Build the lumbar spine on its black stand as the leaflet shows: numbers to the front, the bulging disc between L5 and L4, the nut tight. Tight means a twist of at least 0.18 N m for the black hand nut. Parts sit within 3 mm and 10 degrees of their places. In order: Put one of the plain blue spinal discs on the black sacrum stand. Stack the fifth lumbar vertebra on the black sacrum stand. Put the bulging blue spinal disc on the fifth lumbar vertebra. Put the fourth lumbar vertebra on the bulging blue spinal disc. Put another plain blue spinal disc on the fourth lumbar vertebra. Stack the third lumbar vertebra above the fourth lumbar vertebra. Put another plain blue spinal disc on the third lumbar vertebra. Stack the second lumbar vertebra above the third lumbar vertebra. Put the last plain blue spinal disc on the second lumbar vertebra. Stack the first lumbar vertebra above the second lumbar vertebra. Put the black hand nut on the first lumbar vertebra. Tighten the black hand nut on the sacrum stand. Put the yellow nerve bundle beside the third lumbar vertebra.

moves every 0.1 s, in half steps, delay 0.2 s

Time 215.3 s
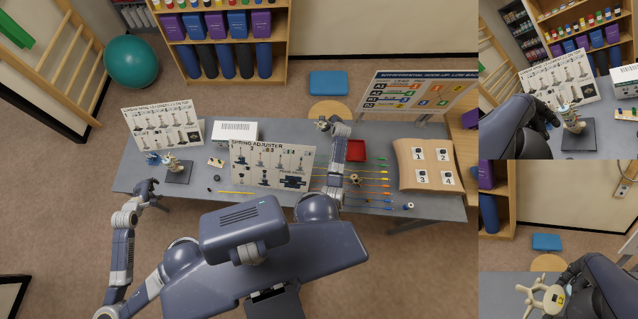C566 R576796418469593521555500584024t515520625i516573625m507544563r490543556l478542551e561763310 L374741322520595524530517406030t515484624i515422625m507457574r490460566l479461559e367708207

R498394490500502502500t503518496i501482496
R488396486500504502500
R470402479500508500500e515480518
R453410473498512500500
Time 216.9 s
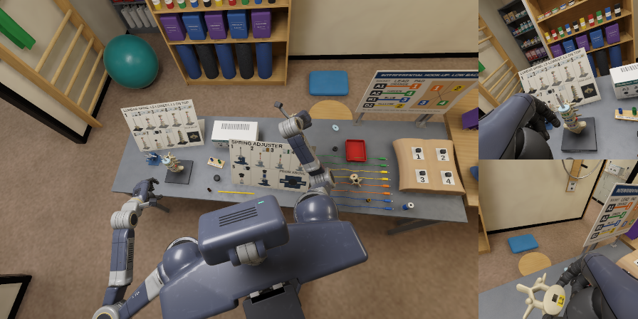C566 R528745396480592532584500554023t515520625i514573625m507544563r490543556l478542551e552756327 L374741322520595524530517406030t515484624i515422625m507457574r490460566l479461559e367708207

R476484500505502503500e371534491
R486510486496506499500e366536472
R493520481493506495500e413522474
R492510487497506496500e461508486
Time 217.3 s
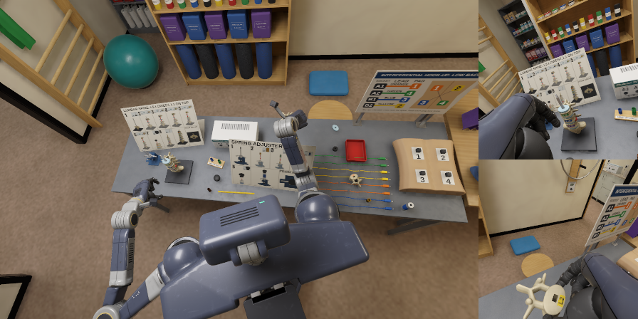C566 R523742396478592534585500553023t515520625i515573625m507544563r490543556l478542551e535760328 L374741322520595524530517406030t515484624i515422625m507457574r490460566l479461559e367708207

R488500492e481502497
R487500492500504500500
R487500492500504500500
R480498491500504500500
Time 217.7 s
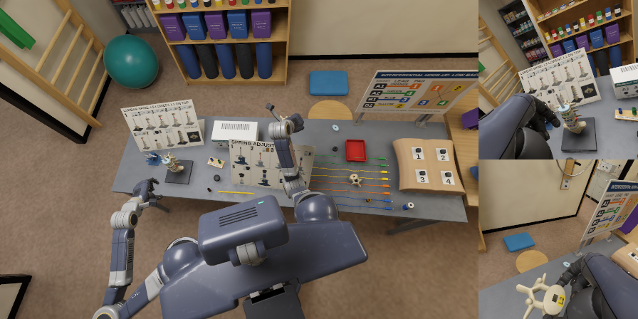C566 R520745393482593533587500549023t515520625i515573625m507544563r490543556l478542551e522763324 L374741321520595524530517406030t515484624i515422625m507457574r490460566l479461559e367708207

R457498483500510500500e441498486
R435498474500516500500e400496470
R419498467500518500500e390490460
R409498462500522500500e391482451
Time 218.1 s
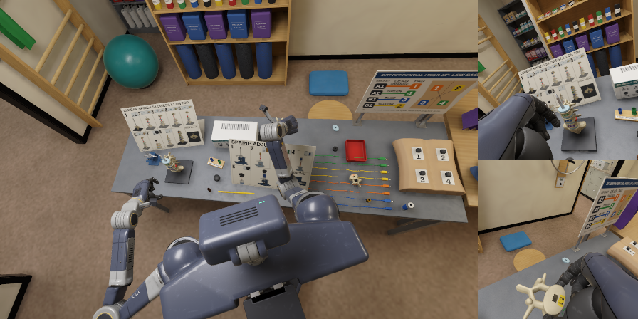C566 R513745391484593534590500544023t515520625i515573625m507544563r490543556l478542551e516763323 L374741322520595524530517406030t515484624i515422625m507457574r490460566l479461559e367708207

R402500460500522500500e393474443
R402500460500522500500e401468439
R402500460500522500500e409460440
R402500460500524500500e417452441
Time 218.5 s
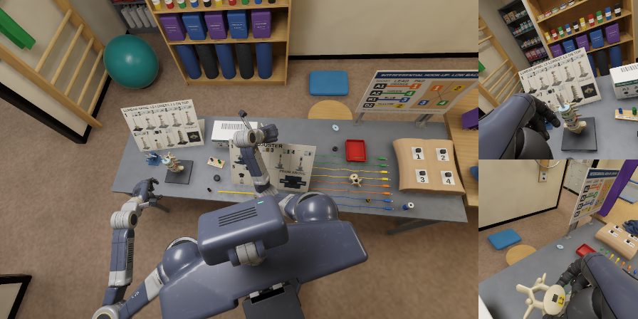C566 R492745383489593536596500528023t515520625i515573625m507544563r490543556l478542551e492759312 L374741321520595524530517406030t515484624i515422625m507457574r490460566l479461559e367708207

R402502462500524500500e423444442
R402502462498522500500e428436445
R402502462498522500500e435426450
R402504462500522502500e442416455
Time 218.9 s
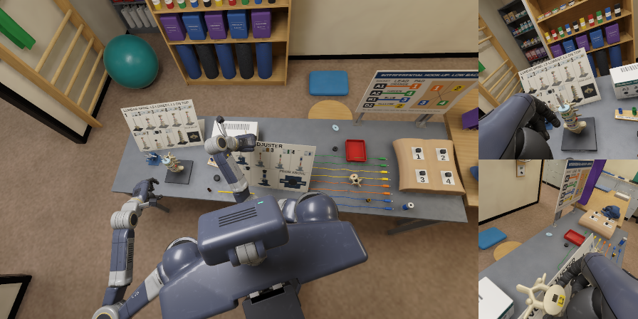C566 R470745374496593538599500510023t515520625i515573625m507544563r490543556l478542551e473749299 L374741321520595524530517406030t515484624i515422625m507457574r490460566l479461559e367708207

R409508462500522502500e451414463
R419510467500520500500e462416480
R437512474500514500500e475432494
R458514481500508502500e486458500
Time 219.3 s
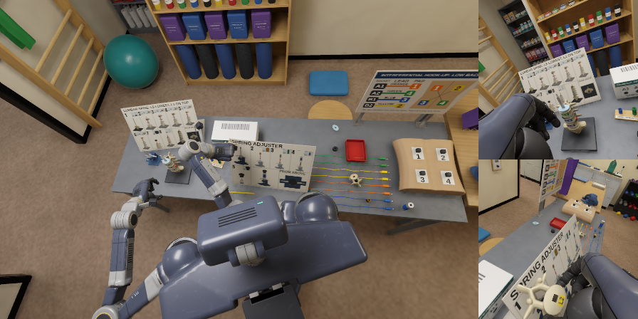C566 R448747366503593537600500493023t515520625i515573625m507544563r490543556l478542551e460731289 L374741321520595524530517406030t515484624i515422625m507457574r490460566l479461559e367708207

R478514489500504502500e494480503
R493506495500502502500
hold
hold
